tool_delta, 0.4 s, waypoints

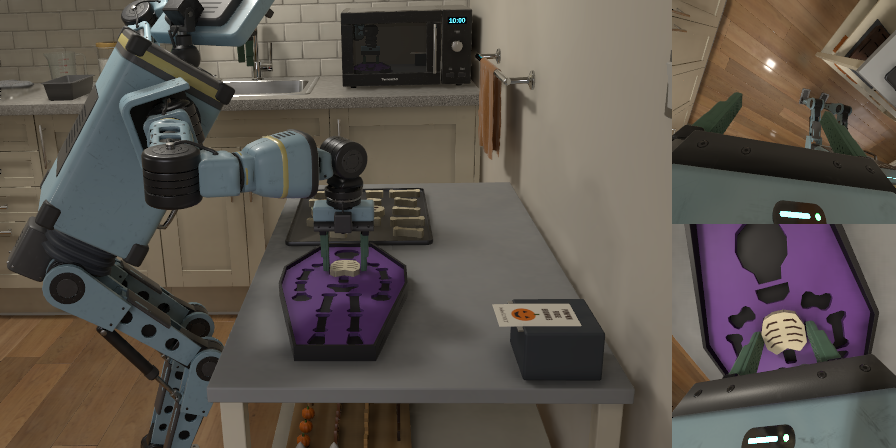R 1 523 1357, -1 100 2, 100 1 -6, 60. L -276 234 2311, 0 100 0, 32 0 -95, 110. Base. Camera 555, -1 31 95, 100 3 0

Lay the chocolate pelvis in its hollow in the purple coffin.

R501500486 L500500500 B500500500
